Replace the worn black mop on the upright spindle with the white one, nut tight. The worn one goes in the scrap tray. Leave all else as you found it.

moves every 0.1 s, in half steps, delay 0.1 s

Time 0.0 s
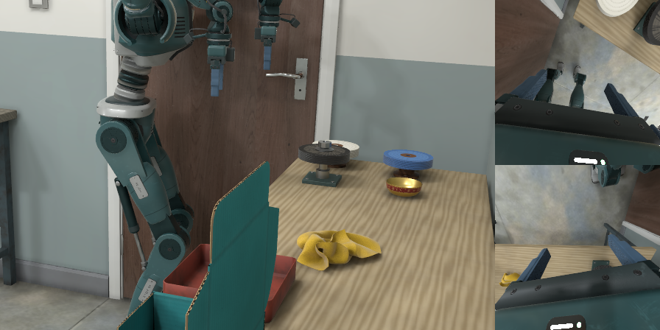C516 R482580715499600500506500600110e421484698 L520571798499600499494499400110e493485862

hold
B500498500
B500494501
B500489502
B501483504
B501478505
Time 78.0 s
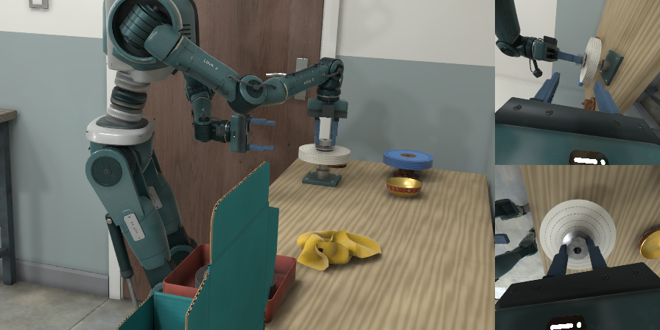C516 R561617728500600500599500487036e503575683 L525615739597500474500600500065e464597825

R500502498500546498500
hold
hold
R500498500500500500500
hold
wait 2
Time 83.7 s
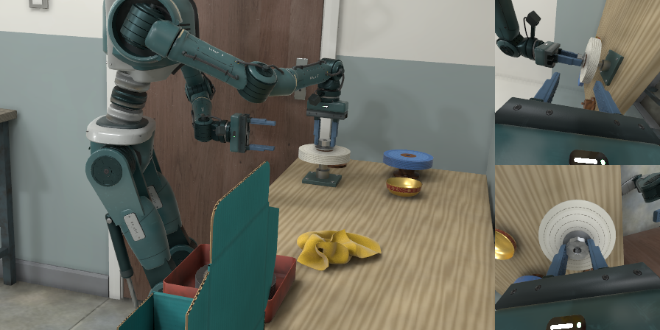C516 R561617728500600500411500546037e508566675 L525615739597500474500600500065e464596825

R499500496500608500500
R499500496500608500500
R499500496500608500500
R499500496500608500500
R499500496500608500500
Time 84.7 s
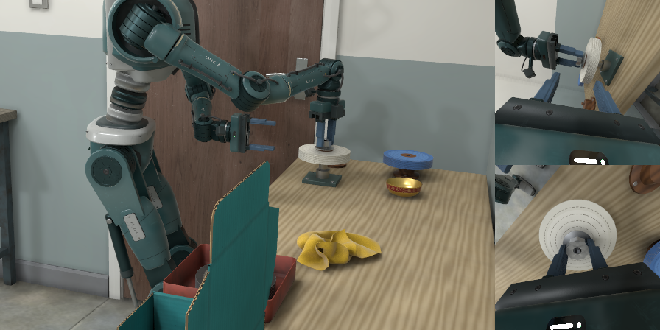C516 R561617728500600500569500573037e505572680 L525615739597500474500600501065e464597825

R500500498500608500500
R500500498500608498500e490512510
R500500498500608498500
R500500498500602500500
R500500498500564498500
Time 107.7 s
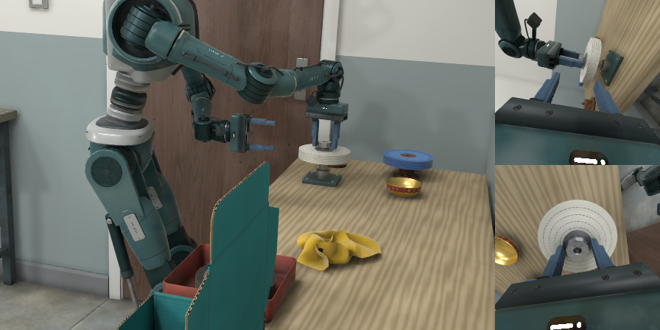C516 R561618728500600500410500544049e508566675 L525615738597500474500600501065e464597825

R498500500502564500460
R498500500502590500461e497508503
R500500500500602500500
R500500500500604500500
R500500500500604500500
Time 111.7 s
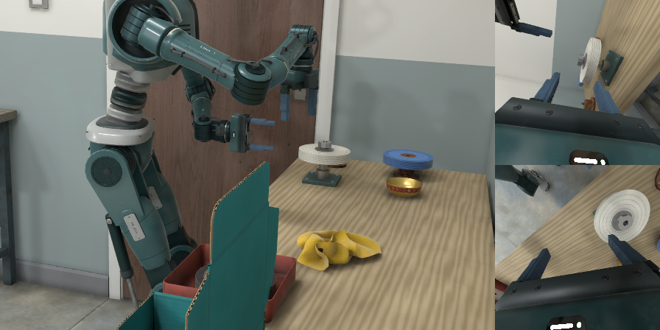C516 R538593705501600500565500576110e504562642 L525615738597500474500600501065e464597825

hold
hold
hold
hold
hold
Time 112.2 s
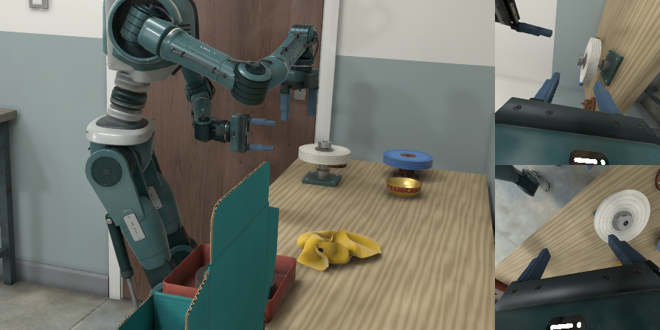C516 R538593705500600500565500576110e504562642 L525615738597500474500600501065e464597825

hold
hold
hold
hold
hold
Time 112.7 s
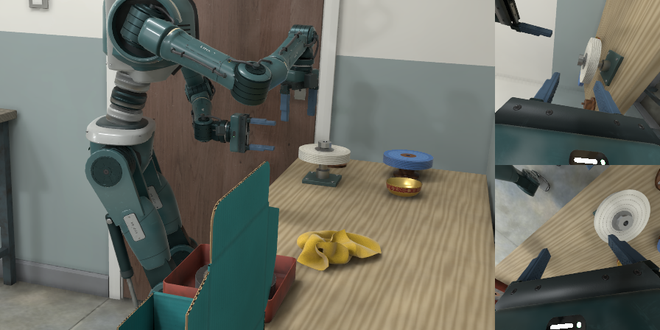C516 R538593705500600500565500576110e504562642 L525615738597500474500600501065e464597825

done
